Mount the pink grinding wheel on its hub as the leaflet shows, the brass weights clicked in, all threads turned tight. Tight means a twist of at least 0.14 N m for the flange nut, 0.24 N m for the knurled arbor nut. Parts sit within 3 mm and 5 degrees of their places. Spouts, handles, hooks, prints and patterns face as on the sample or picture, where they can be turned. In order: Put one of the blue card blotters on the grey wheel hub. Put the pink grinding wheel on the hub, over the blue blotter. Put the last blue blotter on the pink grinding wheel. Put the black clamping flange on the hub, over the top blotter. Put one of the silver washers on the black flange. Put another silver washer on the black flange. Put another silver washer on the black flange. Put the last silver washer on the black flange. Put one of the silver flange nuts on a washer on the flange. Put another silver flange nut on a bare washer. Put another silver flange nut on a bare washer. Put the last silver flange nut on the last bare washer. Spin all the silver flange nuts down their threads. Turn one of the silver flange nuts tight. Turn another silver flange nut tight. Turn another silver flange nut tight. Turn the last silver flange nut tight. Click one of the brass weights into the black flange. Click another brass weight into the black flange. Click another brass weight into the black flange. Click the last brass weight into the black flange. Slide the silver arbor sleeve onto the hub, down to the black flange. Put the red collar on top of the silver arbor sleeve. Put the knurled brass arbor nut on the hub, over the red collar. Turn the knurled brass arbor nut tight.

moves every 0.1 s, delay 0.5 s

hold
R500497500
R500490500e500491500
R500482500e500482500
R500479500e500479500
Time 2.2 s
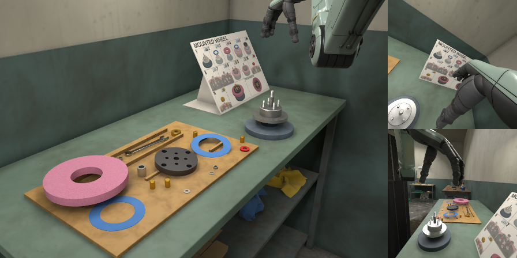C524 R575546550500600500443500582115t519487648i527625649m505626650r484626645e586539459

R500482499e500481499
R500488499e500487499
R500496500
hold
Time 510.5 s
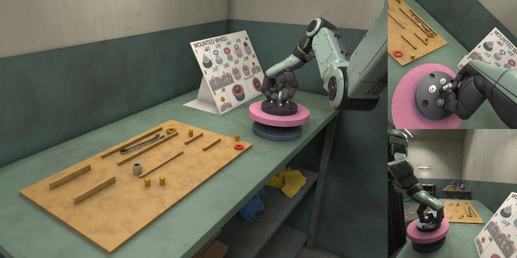C524 R574599530506600497412507546001t522539629i525566631m508552589r487549580e594559439

Ri501493496m500500497r500501497
Rt501509496i502492496m500500497r500501497
Rt501510495m500500497
Ri502491495r500500498
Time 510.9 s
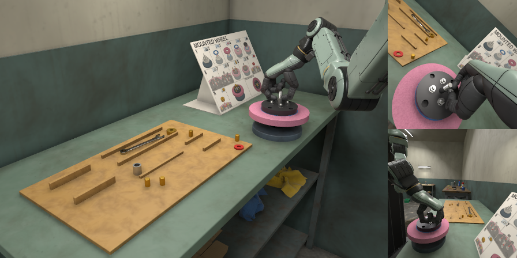C524 R574599529506600497412507546000t522541629i525567631m508552587r487549577e594559439

Rt501511495
Ri501490494
Rt501512494
Rt502513494i502489494
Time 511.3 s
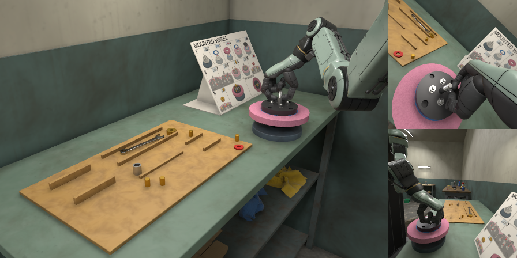C524 R574598529506600497412507546000t522541629i525567631m508553583r487550574e594559439

Rt502513493
Rt502514493i503488493
Ri502487493m500500499
Rt501515492i501487492
Ri501486492
Rt503516491m500500501
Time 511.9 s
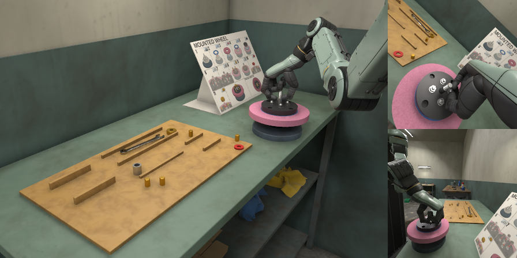C524 R574598529506600497412507546000t522541629i525567631m508553581r487550572e594559439

Rt503517491i503485491
hold
Rt503518490i503484490
hold
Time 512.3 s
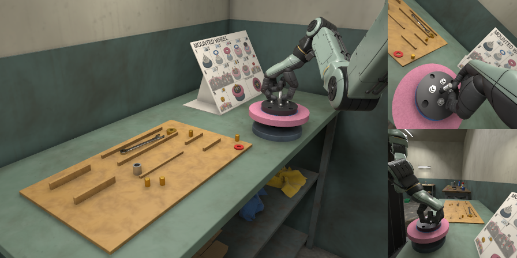C524 R574598529506600497412507546000t522541629i524567631m508553581r487550572e594559439

hold
Rt502520489i502483489m500500499
hold
Rt503521488i503482488
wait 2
Rt504522487i504480487r500501499
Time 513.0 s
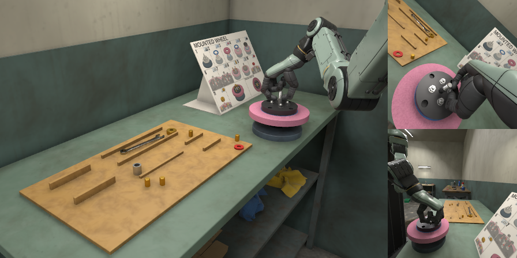C524 R574598530506600497412507546000t522541630i526567631m508553581r487550572e594559439

hold
R500501500500506500500t504523486i504480486m500501499
R501501500500520500500
R501501500500530500500t504524485i504479485r500500499
R502501500500533500500
R502501500500527500500t507526484i504477484m500500499
R501501500500514500500
Rt508527482r500500499
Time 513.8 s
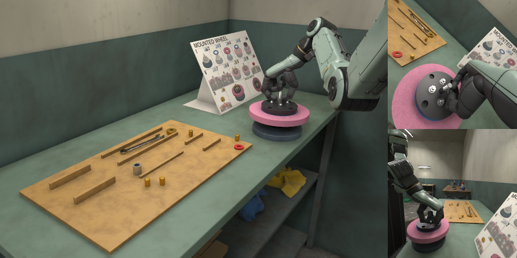C524 R574598530506600496413507549000t522541630i525566632m508553580r487551571e594560438

R500501500501501499500i505476483m500500499
hold
Rt509528481i506475482
hold
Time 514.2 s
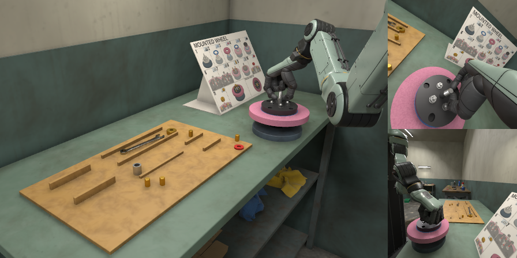C524 R575598529504600494439507579000t519541630i525567632m508553580r487551570e591566430

Rt505517490i503485491
Rt500502499i501498499
R499502499500492500500t499499500i500501500
R498502499499477500500
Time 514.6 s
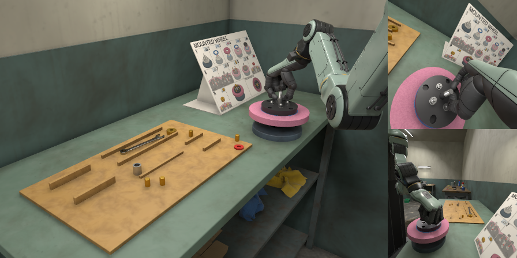C524 R575598529504600494445507583000t519541630i525567632m508554578r487551570e591567429

R498501500499466500500t500498500i500501500
R499500501500462500500t500498500i500502500
R499499501500460500500t500495500i500505500
R498498500500461501500t501496499i499506499m500499505r500499504
R498499499500463501500t502499499m500500507r500499506
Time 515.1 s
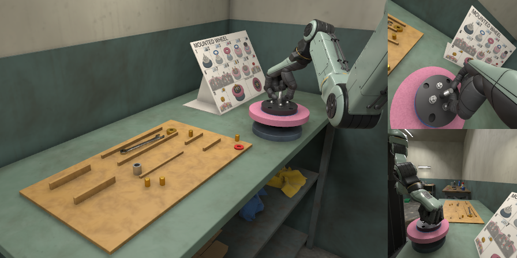C524 R575598529504600495441507580001t519541630i525567632m508553578r487551570e591567430

R499500499500464500500t503502499m499500507r500499507
R499499500500473500500t502503500m499500506r500499506
R499498500500488500500m500500503r500499504
R500499499500497500500i500499500m500500502
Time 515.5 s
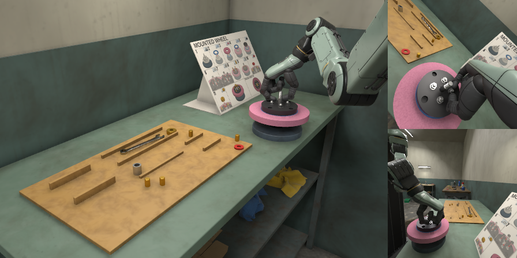C524 R574599529507600498405508529006t519537630i525571632m508553578r487551570e594557441

Rm500500502r500500501
hold
hold
hold
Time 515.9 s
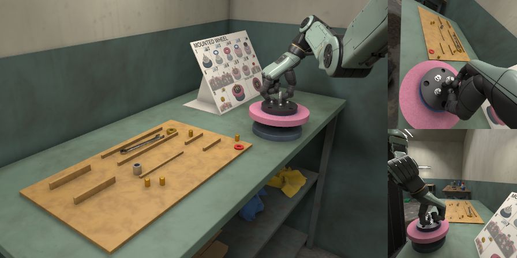C524 R573599529507600501402507484006t522538629i524575631m508553587r487549578e594543453

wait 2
R500495500e500495500
R500487500e500487500
R500480500e500481500
R500479499e500480500
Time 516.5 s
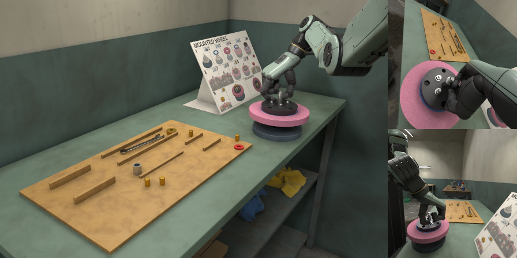C524 R574599529507600501402507483005t522539629i524574631m508552589r487549579e594543453

R500483499e500481500
R500491500e500488500
hold
hold
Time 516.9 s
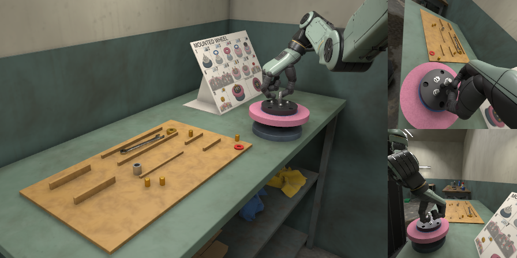C524 R574595529507600501402507483005t522539629i524574631m508552589r487549579e594540453

hold
hold
R499498500i500501500
R499494500t501499500
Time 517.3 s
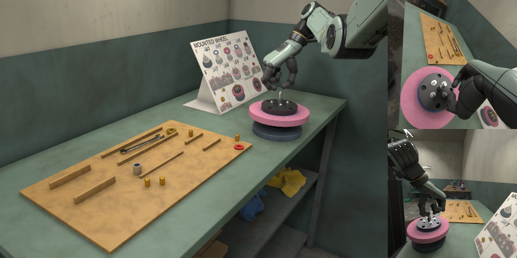C524 R574589529507600501402507483005t522539629i524574631m508552589r487549579e594532453

R500488500
R500478499
R500470499501499500500
R500477495504495501500
R499490490507491502500
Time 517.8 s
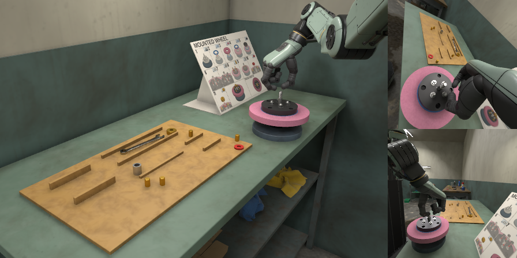C524 R573588529507600501402507483005t522539629i524574631m508552589r487549579e594532453

R499501488509488502500
R499506488511487503500
R500509488511487504500
R500510488510487504500
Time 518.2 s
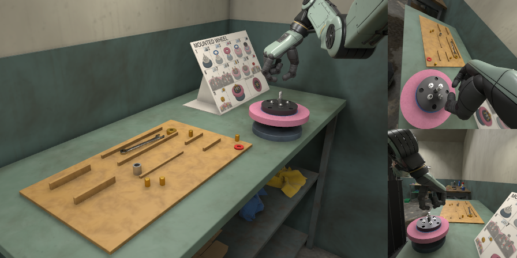C524 R573579529507600502402507482006t523538629i524575631m508553589r487549579e594532454

R500510488510487504500
R500511489510486505500
R500512489509487505500
R500513489509487506500
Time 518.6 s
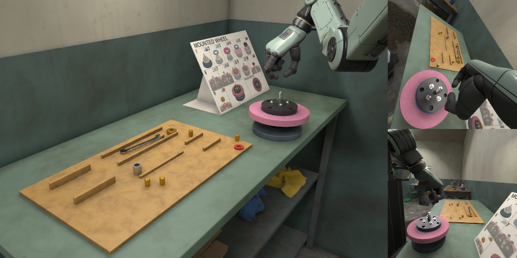C524 R573578525502598517406508467006t523538629i524575631m508553589r487549579e594540447

R501519490508488506500
R501525492506490505500
R500522495504494503500
R500515498
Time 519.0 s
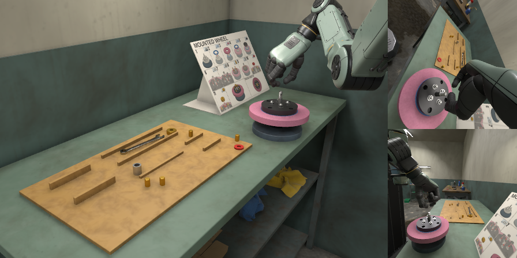C524 R572582521490594532414508450006t523538629i524575631m508553589r487549579e595548440

R500507500
R500503499500500500500
R500500500
hold
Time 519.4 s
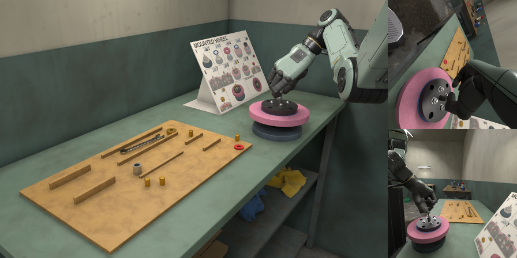C524 R572590517475588541424508436006t523538629i524575631m508553589r487549579e596553433

hold
hold
hold
R500504499
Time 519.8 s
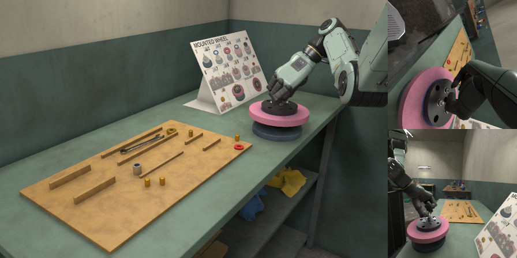C524 R572594516474587542425509435006t523538629i524575631m508553589r487549579e596555432

R500508499
R499509500
R499507501
R500504500
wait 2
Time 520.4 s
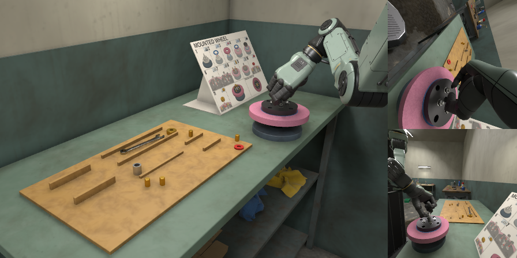C524 R572594516474587542425509435006t523538629i524575631m508553589r487549579e596555432

hold
Rt500504500i500496500
Rt500505500i500495500
Ri500494500
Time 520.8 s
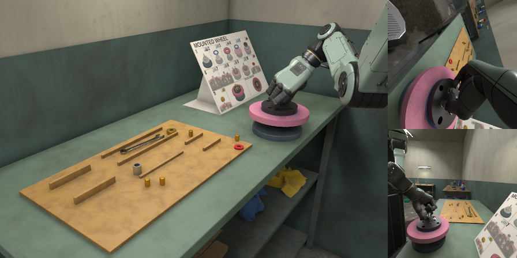C524 R572598516474587542425509435006t522538629i524575631m508553589r487549579e596555432

Rt500503500i501494500
R499500500t500498500i501494500
Rt501502498i501496497
R499501500500508500500m500500498r500500499
R499501501500523500500t501506498i501495497r500500498
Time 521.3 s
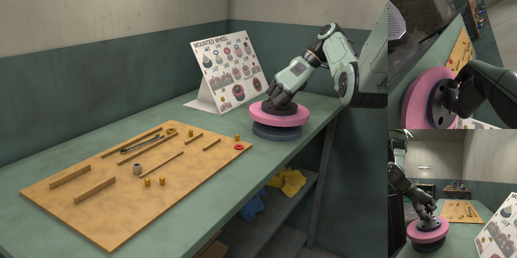C524 R572598516474587542425509435001t522542629i524571631m508553589r487549579e596555431

R499500500500533500500t501506498m500500497r500500497
R499500500500536500500t501507498i501493497
R498501501500537500500m500500498r500500498
R498501501501537500500t501508497i501492496
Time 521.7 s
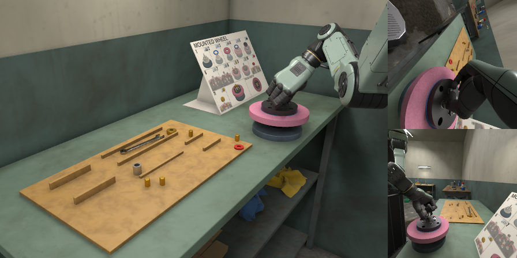C524 R572598516475587542424509436000t522542628i525568631m508553589r487549579e596555431

R498501501501536500500
R498501501501535501500t502509496m500500499
R498500501501528501500t502510495i502491495r500501499
R498500501501514500500
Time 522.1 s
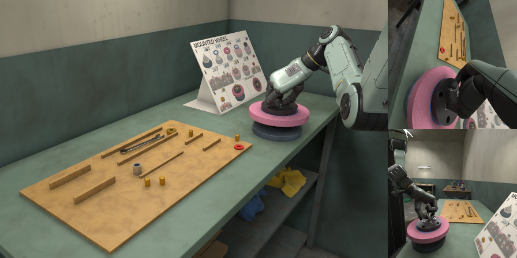C524 R572598517498588548403509480000t522542629i525568631m508553586r487549576e594563419

Rt502511495i502490495m500500499
Rt502512494i502490494r500500499
R499501500500500500500
Rt501507497i501494497
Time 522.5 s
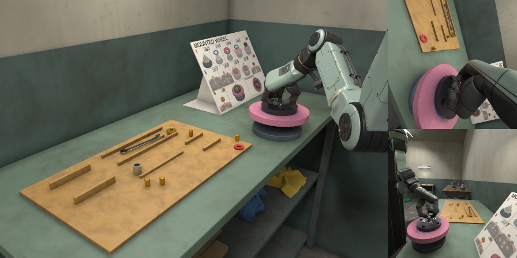C524 R573598517523587543406509532000t522542629i524567631m508553585r487549576e590569406

R499501500500499500500t500501500i500499500r500500501
R499501499500492500500t500499500i500501500
R499501499500478500500
R500501499499468500500t500499500i499502500
R502501500499463500500t500499500i499502500
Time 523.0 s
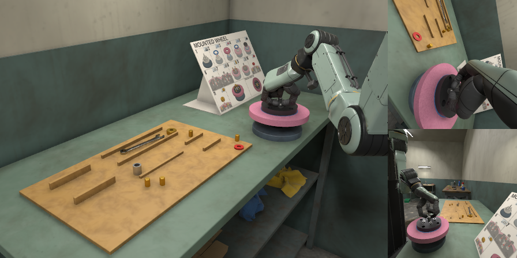C524 R573598517526587542408509539000t522541629i525567631m508553584r487549574e588570404

R502501500500460500500t500496500i499504500
R502500500500459500500i500504500
R502500500499459500500i500504500
R502500500499462500500t500500499
